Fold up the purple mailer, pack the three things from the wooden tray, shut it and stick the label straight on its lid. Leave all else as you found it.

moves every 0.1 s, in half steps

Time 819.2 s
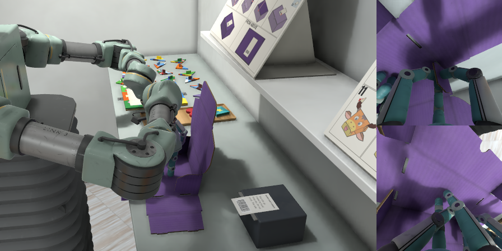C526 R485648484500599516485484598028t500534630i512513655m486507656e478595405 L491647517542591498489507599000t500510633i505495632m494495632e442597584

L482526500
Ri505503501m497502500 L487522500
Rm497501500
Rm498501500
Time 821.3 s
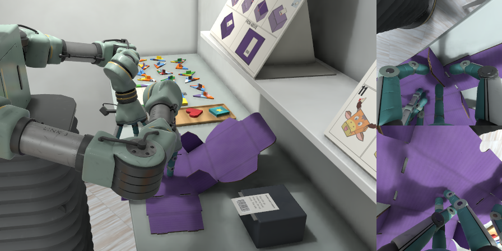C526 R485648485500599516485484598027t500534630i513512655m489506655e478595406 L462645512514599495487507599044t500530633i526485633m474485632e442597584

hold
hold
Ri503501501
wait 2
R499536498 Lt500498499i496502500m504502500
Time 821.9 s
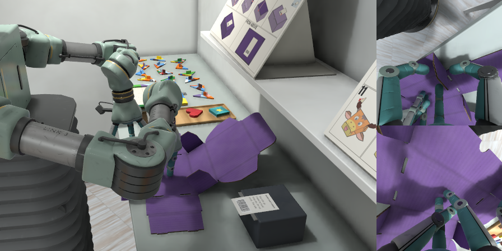C526 R485648485500599516485484598026t500534630i512512655m489506655e478595406 L459645512512599494487507599044t500530633i526485633m474485632e442597584

hold
R501538497 L501500502t500496500i496502500m504502500
Lt500495500i496503500m504502500
Li496503500m504502500
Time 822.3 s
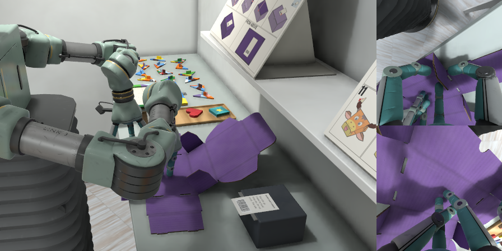C526 R485648485500599517485484598026t500534630i512512654m489506655e478595406 L459645512512599494487507599035t500526633i521488633m479487632e442597584

L501500502t500496500i496503500m504502500
Lt500497500i496502500m504503500
L501500502t500497500i495502500m504503500
Ri503501502 L501498502t500497500i495502500m504503500
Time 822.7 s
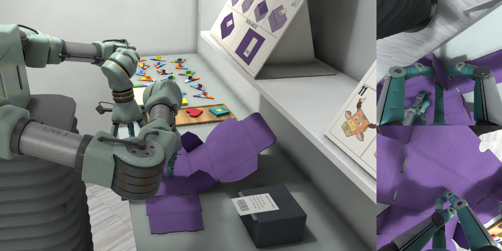C526 R485648485500599517485484598026t500534630i512512655m489506655e478595406 L459645512512599494487507599024t500522633i517491633m483490632e442597584

Lt500496500i496502500m504502500
R501538497i504502502 L501498502t500496500i496503500m504502500
Ri507503502 Lt500496500i496503500m504502500
Ri508504502 Lt500496500i496503500m504502500
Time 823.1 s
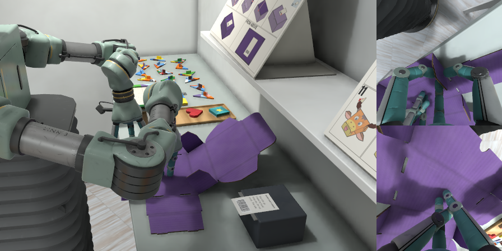C526 R485648485500599517485484598026t500534630i512511656m489506655e478595406 L459645513512599494487507599014t500517633i512493633m488493632e442597584

Ri507503501m495502501 Lt500495500i495503500m504502500
Ri507504501 Lt500495500i495502500m504502500
Lt500495500i495502500m504503500
Rm496502501 Lt500501500i496502500m504503500
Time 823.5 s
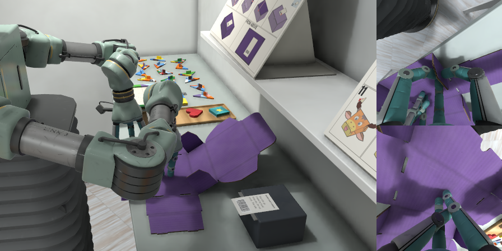C526 R486649485500599517486484598026t500534630i511511655m488506655e478595406 L459645513512599494487507599004t500512633i507495634m492495633e442597584

L500500500t500499500i499502499m500501500
Rm495503500 Lt500493495i492505492m507504493
Ri508505502m495503500 Lt500487491i485509485m515508486
Rm495504500 L500502500t500484487i480512479m519511481
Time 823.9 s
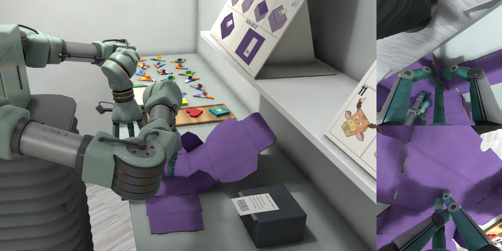C526 R485649485501599517485484598026t500534630i511511655m488506655e478595406 L459645513512599494487507599001t500511632i505496632m493496632e442597584

Ri509505501m494504500 Lt500485488
Ri509505501m495503501 Lt500485489i481512481
Ri509505501m497502500
Rm496501501
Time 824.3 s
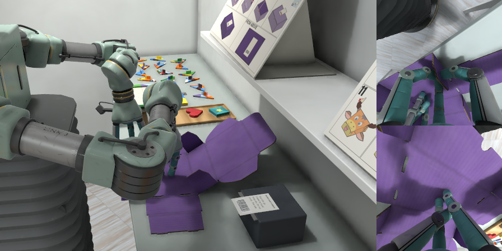C526 R486649485501599517485484598027t500534630i512511656m487507655e478595406 L459645513512599494487507599000t500510632i505496632m494496632e442597584

Ri509506501m496502501
Ri509506501m496502501
Ri509506500m495502501
Ri510506500 L501500502499500503500
Ri511507500 L503498501
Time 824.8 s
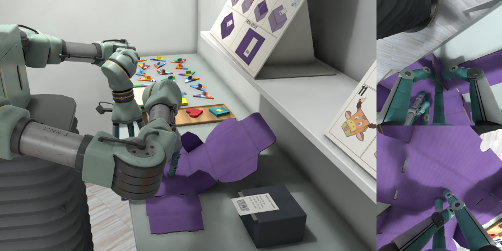C526 R485648485501599517485484598030t500534630i513513655m484508655e478595406 L459645513512599494487507599000t500510632i505496632m494496632e442597584

Ri509505499m500500501 L507496501498500505500
Ri508505500m500499500 L510494502499500507500
Ri506505501m498500501 L515492503500500509500
Rm495501501 L520492503498500510500
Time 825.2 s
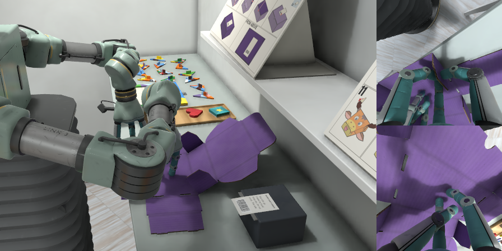C526 R486649485503599517485484598032t500534630i519516653m488507655e478595406 L460645513508599494487507599000t500510632i505496632m494496632e442597584

Ri503503502 L524492503498500510500
Ri502501502m495501501 L527492504497500513500
Ri502499502m494501501 L531494504498500514500
Ri502498502m494501501 L536494504498500514500
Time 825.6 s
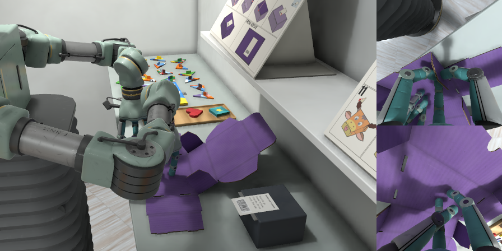C526 R486649485503598517485484598033t500534630i516518654m486507655e478595406 L462643513501600493486507599000t500510632i505496632m494496632e442596584

Ri503497502 L539498505497500517500
Ri503496502m495502501 L541500506497500517500
Ri504496502 L544506507497500517500
Ri504495502 L544512507497500517500
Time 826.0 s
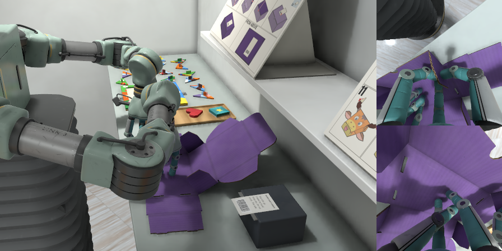C526 R485649485502598517485483597033t500534630i513517655m484507655e478595406 L467643514491599491485507599000t500510632i505496632m494496632e444595582

Ri505494502m497502501 L544518507498500519500
L541522506497500520500
Ri505493501m498502501 L539528505497500520500
Ri505492500 L534530505497500520500
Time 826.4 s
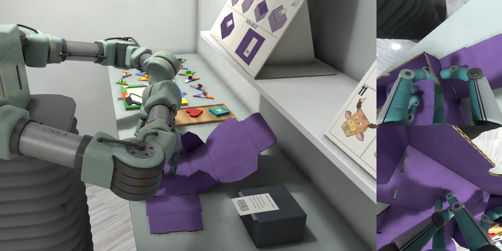C526 R486649485502598517485483597032t500534630i513517656m485507655e478596405 L472645514481598490484507598000t500510632i505496632m494496632e446594579

Ri502490500m497502501 L530532505497500517500
Ri503489500m496503501 L525532505
Ri506490500 L521530505
Ri504488499 L517526503
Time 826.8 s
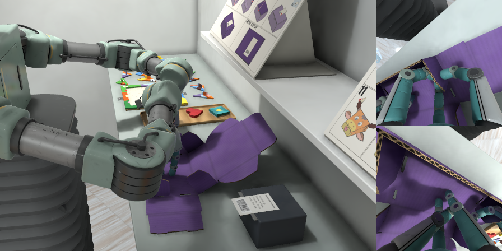C526 R486649485502598518486483597030t500534630i513516656m486507655e478596405 L476649515473596489483507598000t500510632i505496632m494496632e448595576

Ri501486498 L513520503
Ri506489500m495505502
Ri508490500
Ri509490500
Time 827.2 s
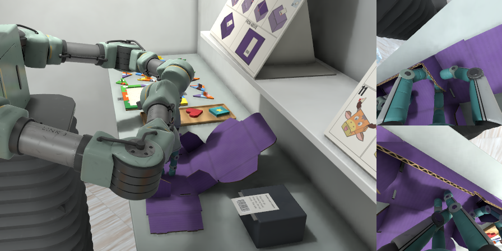C526 R485649485503598517486483598029t500534630i512515656m485505655e478596406 L477649515473596489483507598000t500510632i505496632m494496632e449596576

Ri509489499m495507501
L508514503
Ri504486498m495507501
Ri509488499m501499500 L505510502500502496500t500492495i490507492m510506492
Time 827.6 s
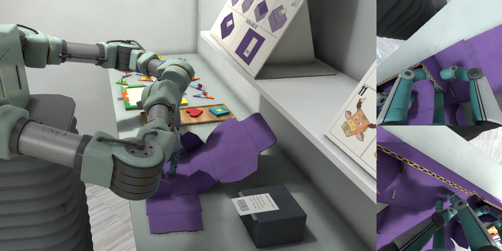C526 R485649485502598518485483597033t500534630i513515655m482510656e478596406 L477649515473596489483507598000t500510632i505495632m494496632e449596576

Ri507486498 L502502499501502493500t500501500i499500500m501500500
Rm502498500 L503490496503502487500t500502500i501499500m499499500
Ri507486499 L508476494502502481500t500503500i502499500m497499500
Ri506486500m497499500 L516452496500500473500t500504500i502498499m497498499
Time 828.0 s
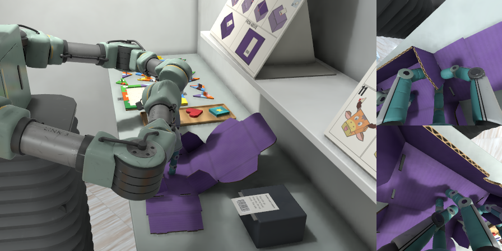C526 R486649486502598518485483597032t500534630i516515654m486509656e478596406 L477649515478597490485507599005t500513632i507494633m493495632e448595576

Ri505486500m497499500 L523430502493494463500t500508500i508496500m492496500
Ri504486500m496499500 L526418516484488461500t500515500i516492500m486492500
Ri504485500m498498500 L522416534475478464500t500515502i517492501m484492501
L513430547467470474500t500509501i512494500
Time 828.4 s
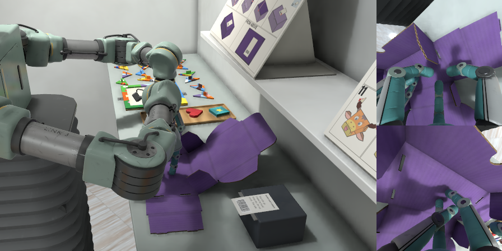C526 R486649486502598518485483597032t500534630i515514654m484509656e478596406 L481638516498599483482516597032t500527633i520488632m481488632e444592583

Ri504485500m500497499 L504448556460462487500t500504501
Ri504485500 L499468559455456500500t500501500
Ri504485500 L497482560453454508500t500500499
Ri504484500m502498499 L496492554452454516500
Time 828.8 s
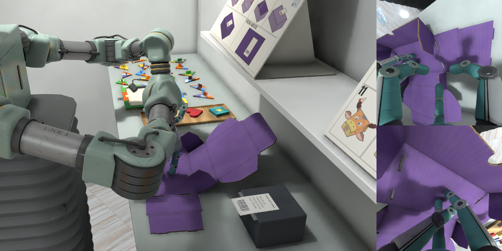C526 R485648486501598518485483597030t500534630i513513655m484507655e478596406 L482631525508592462463538585044t500530633i525485632m474485633e431598595

Rm501500500 L496498545451456518500
Ri506484499m500501501 L498504526451458523500
L499512507448462526500
Ri507485499m501501500 L503518489446468530500
